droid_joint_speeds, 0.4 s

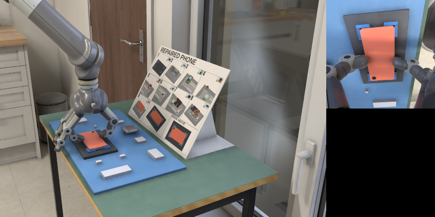R joints -34 62 -48 97 43 59 127, 631 -1 32, 0 1 -100, -100 5 0, 45, tips 0 -36 158, 30 109 169, 0 33 160, -30 108 169. Torso joints 799. Base. Camera 408 -1069 553, 38 85 -36, 91 -40 0

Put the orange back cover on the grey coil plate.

[0.00, 0.00, 0.00, 0.00, 0.00, 0.00, 0.00, 0.67, 0.000, -0.010, 0.010, 0.000, 0.035, -0.028, 0.000, 0.015, 0.011, 0.000, 0.041, -0.031, 0.000, 0.000, 0.000, 0.000]
